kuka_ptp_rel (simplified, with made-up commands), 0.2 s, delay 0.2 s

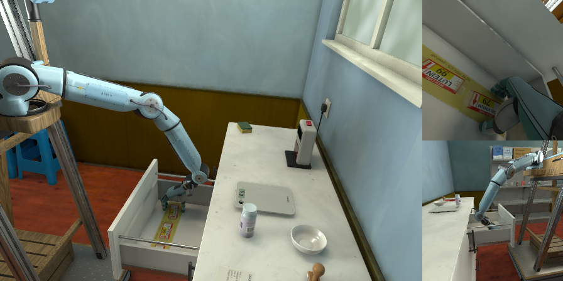R joints -34 102 -19 52 -139 -69 2, 636 183 14, -2 0 -100, -100 0 2, 70, tips 15 4 125, 21 89 126, 4 89 125, -12 90 122, -27 92 108. Torso joints 784. Camera 913 -879 925, -10 89 -44, 99 14 6

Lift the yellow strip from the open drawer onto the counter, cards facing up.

PTP_REL {A1 0.02, A2 0.13, A3 -0.01, A4 -0.23, A5 -0.01, A6 -0.07, A7 0.08}
GRIP(66.0)
SET_thumb({thumb_x 0.0, thumb_y 4.9, thumb_z -0.1})
SET_index({index_x 0.0, index_y -1.8, index_z 0.0})
SET_middle({middle_x 0.3, middle_y -3.6, middle_z -0.3})
SET_ring({ring_x 0.1, ring_y -3.6, ring_z 0.0})
SET_little({little_x -0.1, little_y -3.0, little_z 1.0})
